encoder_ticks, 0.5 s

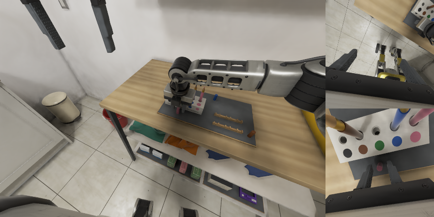R joints 89 11 -98 84 -102 81 -89, 485 -1 43, 20 -5 -98, -27 -96 0, 36. L joints 140 50 -104 104 -53 106 -124, 355 220 339, 0 0 -100, 0 -100 0, 110. Torso joints 407. Base. Camera 119 13 421, 68 11 -73, 16 -99 0
3057,2170,929,3009,883,2973,1037,36,3639,2615,865,3233,1445,3254,635,110,407,0,0,2048

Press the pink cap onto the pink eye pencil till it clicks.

3048,2164,920,3003,874,2967,1040,0,3639,2615,865,3233,1445,3254,635,110,407,0,0,2048
